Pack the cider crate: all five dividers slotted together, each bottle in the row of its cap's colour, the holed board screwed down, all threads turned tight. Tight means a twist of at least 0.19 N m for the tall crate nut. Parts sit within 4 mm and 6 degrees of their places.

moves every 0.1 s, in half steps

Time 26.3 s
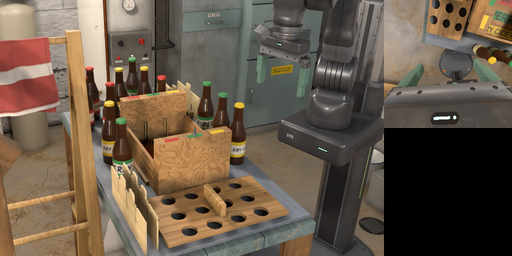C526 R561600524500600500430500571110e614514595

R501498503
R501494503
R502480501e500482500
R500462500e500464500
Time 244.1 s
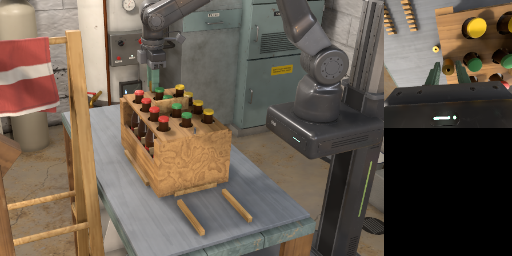C526 R476631596500600500539500408033e551517593

R504500501500456500500
R502498500500418500500
R502498498500398500500
R502498498500394500500
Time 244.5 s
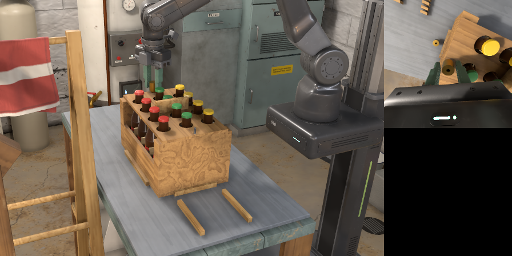C526 R476631596500600500578500438033e551517593

R502498500500394500500
R502498500500394500500
R504500501500394500500
R504500501500394500500
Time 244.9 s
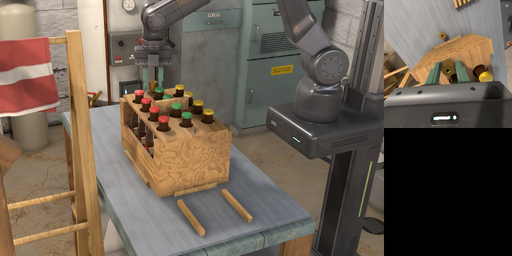C526 R477631596500600500598500521033e551517593

R502498500500394500500
R502498500500394500500
R502498498500394500500
R502498498500394500500
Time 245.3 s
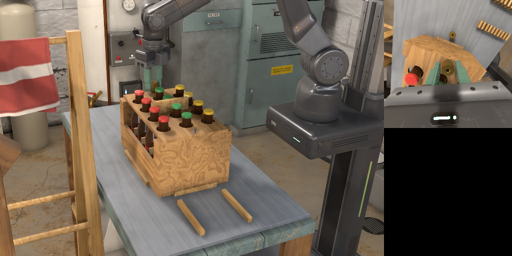C526 R477631596500600500554500584033e551517593

R502498500500394500500
R502498500500394500500
R502498500500394500500
R502498500500394500500
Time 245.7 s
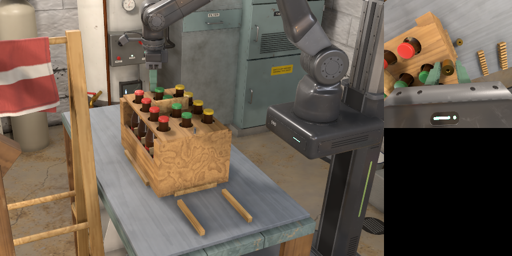C526 R476631596500600500479500598033e551517593

R502498500500394500500
R502500500500394500500
R502500498500394500500
R502498498500400500500
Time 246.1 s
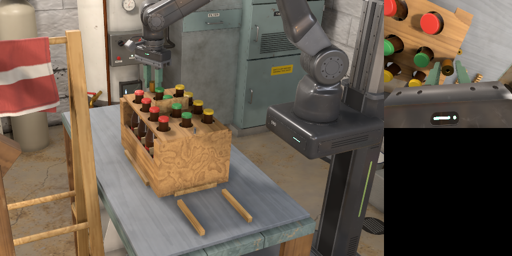C526 R476631596500600500422500562033e551517593

R504498501500436500500
hold
R502498500
R502498500500500502467
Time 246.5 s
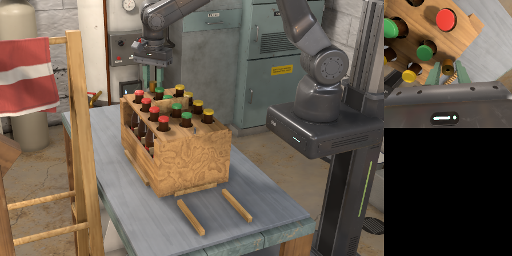C526 R476631596500600500408500538033e551517593

hold
hold
hold
hold
